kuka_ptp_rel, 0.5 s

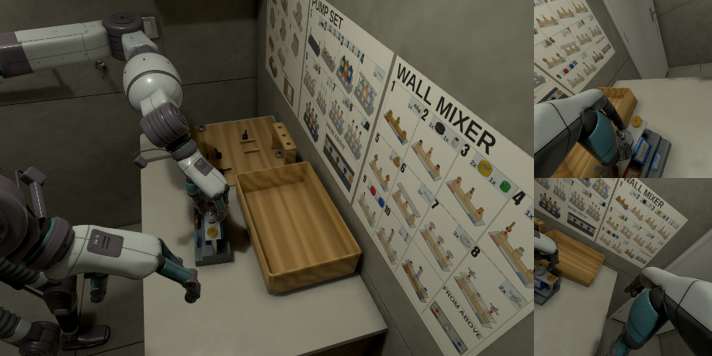R joints 61 60 -17 125 60 -99 38, 612 -354 1210, 1 0 -100, 100 0 1, 119, tips 21 -14 152, 30 130 154, 6 130 154. L joints 107 33 -96 108 59 -58 52, 699 -51 1038, -1 -1 -100, -85 53 1, 15, tips 20 -34 153, 23 -85 155, 9 -54 82. Torso joints 514. Camera 765 -637 1711, 10 72 -69, 99 -11 2

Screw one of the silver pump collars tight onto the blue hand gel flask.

R: PTP_REL {A1 0.18, A2 -0.06, A3 -0.04, A4 0.07, A5 -0.01, A6 -0.15, A7 0.06}
L: PTP_REL {A1 -3.09, A2 -11.76, A3 3.69, A4 -4.36, A5 -5.39, A6 -39.43, A7 50.73}
L: GRIP(14.8)
L: SET_thumb({thumb_x 0.6, thumb_y 3.4, thumb_z 0.2})
L: SET_index({index_x -0.2, index_y 3.0, index_z 0.2})
L: SET_middle({middle_x 0.0, middle_y 0.0, middle_z 10.9})
